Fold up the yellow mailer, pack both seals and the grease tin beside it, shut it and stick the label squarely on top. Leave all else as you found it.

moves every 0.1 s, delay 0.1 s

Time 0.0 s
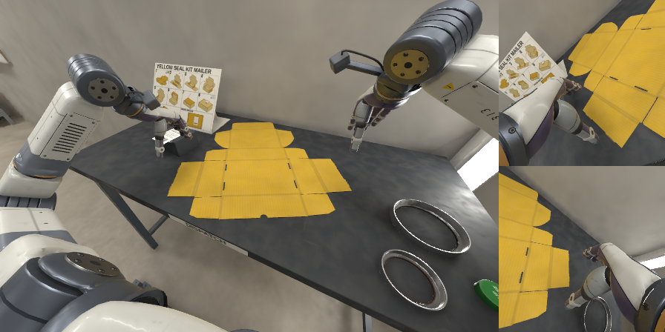C539 R566556348500600500541500591096t515488623i521606624m504606625r487607622l472604602e613541274 L443570360500600500459500409096t515512623i521394624m504394625r487393622l472396602e380575303 E525540

hold
R500499500 L500499500
R500495500e500495500 L500495500e500495500
R500490500e500490500 L500490500e500490500
R500485500e500485500 L500486500e500486500
R500482500e500482500 L500482500e500482500
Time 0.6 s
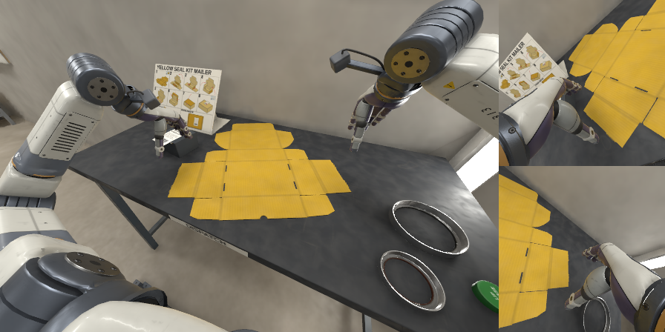C539 R566556348500600500541500591096t515488623i521606624m504606625r487607622l472604602e613541274 L443570360500600500459500409096t515512623i521394624m504394625r487393622l472396602e380574303 E525540

R500478500e500478500 L500477500e499477500
R500474500e499476500 L500473500e498472500
R500476500e499478500 L500476500e499475500
R500479500e500480500 L500479500e500479500
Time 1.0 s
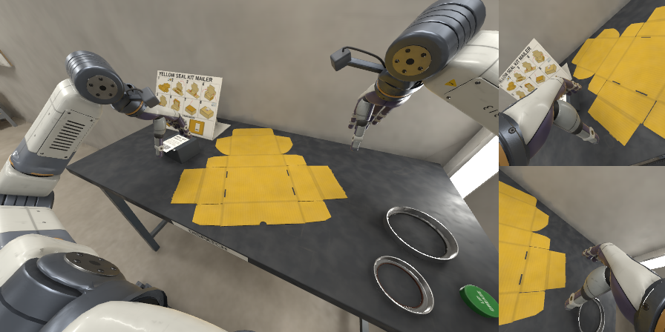C539 R567554348500600500541500591096t515488623i521606624m504606625r487607622l472604602e612540274 L443569360500600500459500409096t515512623i521394624m504394625r487393622l472396602e379572303 E525540

R500480500e500480500 L500481500e500481500
R500481500e500481500 L500481500e500481500
R500482500e500482500 L500482500e500482500
R500482500e500482500 L500482500e500482500
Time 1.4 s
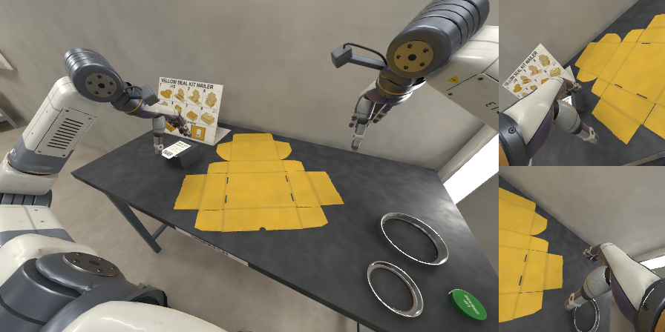C539 R566554348500600500541500591096t515488623i521606624m504606625r487607622l472604602e612540274 L443568360500600500459500409096t515512623i521394624m504394625r487393622l472396602e379572303 E525540

R500483500e500483500 L500483500e500484500
R500483500e500482500 L500482500e500482500
R500482500e500482500 L500482500e500482500
R500482500e500482500 L500483500e500483500
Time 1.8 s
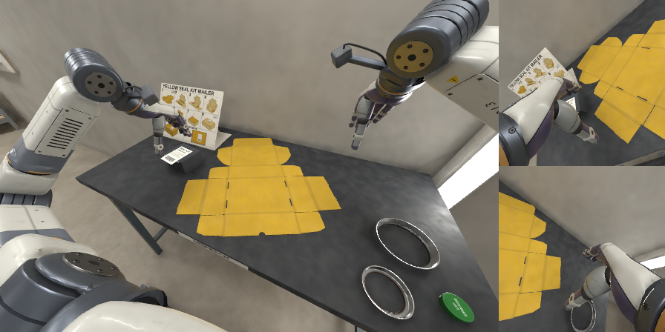C539 R566554348500600500541500591096t515488623i521606624m504606625r487607622l472604602e612540274 L443568360500600500459500409096t515512623i521394624m504394625r487393622l472396602e379572303 E525540

R500482500e500483500 L500483500e500483500
R500483500e500483500 L500483500e500483500
R500483500e500482500 L500482500e500482500
R500482500e500482500 L500482500e500482500
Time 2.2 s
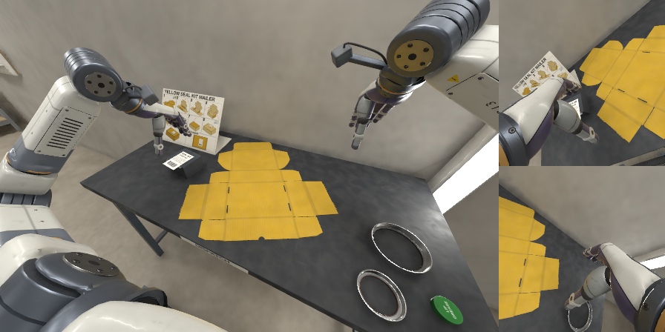C539 R566554348500600500541500591096t515488623i521606624m504606625r487607622l472604602e612539274 L443568360500600500459500409096t515512623i521394624m504394625r487393622l472396602e379571303 E525540

R500483500e501482500 L500483500e501483500
R500481500e500480500 L500481500e501481500
R500479500e500479500 L500479500e500479500
R500479500e500480500 L500479500e500479500
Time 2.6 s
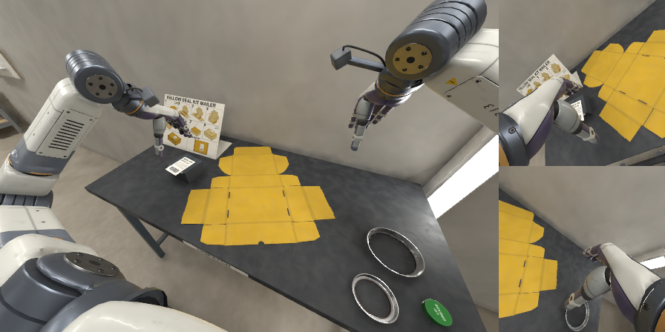C539 R566554348500600500541500591096t515488623i521606624m504606625r487607622l472604602e612540274 L443569360500600500459500409096t515512623i521394624m504394625r487393622l472396602e379573303 E525540

R500480500e500480500 L500479500e500480500
R500480500e500479500 L500479500e500480500
R500479500e500479500 L500480500e500480500
R500479500e500480500 L500480500e500480500
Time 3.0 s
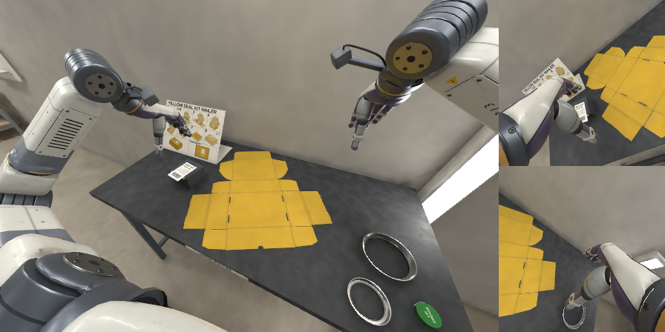C539 R566554348500600500541500591096t515488623i521606624m504606625r487607622l472604602e612539274 L443568360500600500459500409096t515512623i521394624m504394625r487393622l472396602e379571303 E525540

R500480500e500480500 L500480500e500480500
R500484500e501482500 L500483500e501484500
R500488500e502485500 L500488500e502490500
R500493500e501491500 L500493500e501495500
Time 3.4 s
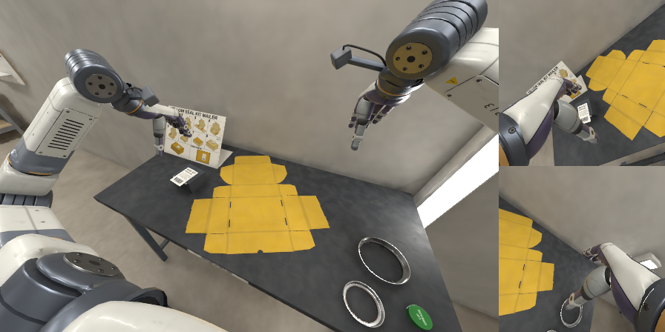C539 R566555348500600500541500591096t515488623i521606624m504606625r487607622l472604602e613540274 L443570360500600500459500409096t515512623i521394624m504394625r487393622l472396602e380573303 E525540

hold
hold
hold
hold
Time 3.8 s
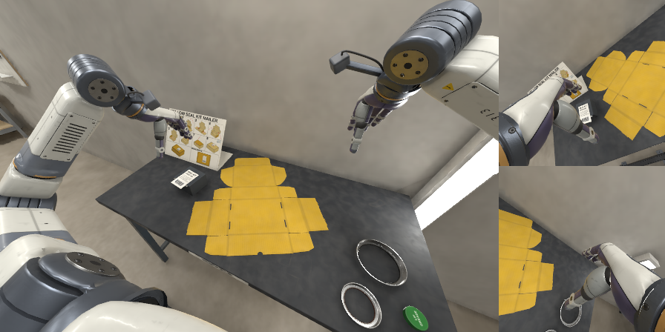C539 R566556348500600500541500591096t515488623i521606624m504606625r487607622l472604602e613541274 L443570360500600500459500409096t515512623i521394624m504394625r487393622l472396602e380575303 E525540

hold
B500498505
B500494517
B500490533
B500485548
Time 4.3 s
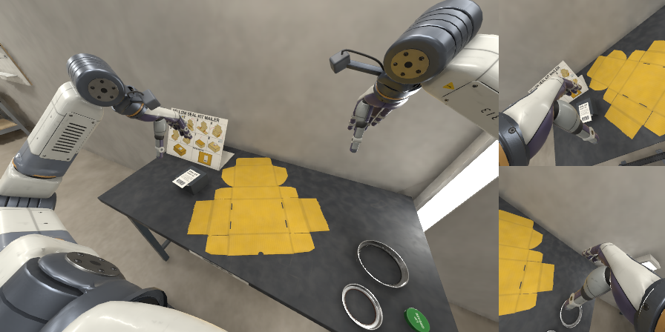C539 R566556348500600500541500591096t515488623i521606624m504606625r487607622l472604602e612541275 L443570360500600500459500409096t515512623i521394624m504394625r487393622l472396602e379574301 E525540

B499481560
B498478568
B497477571
B496477571
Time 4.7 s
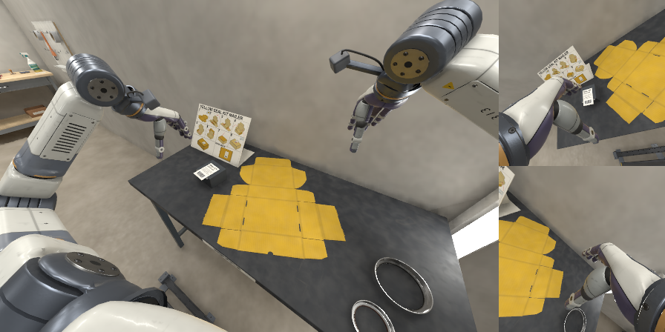C539 R566556348500600500541500591096t515488623i521606624m504606625r487607622l472604602e612541276 L443570360500600500459500409096t515512623i521394624m504394625r487393622l472396602e379575299 E525540

B495479566
B494482558
B494486549
B496490535
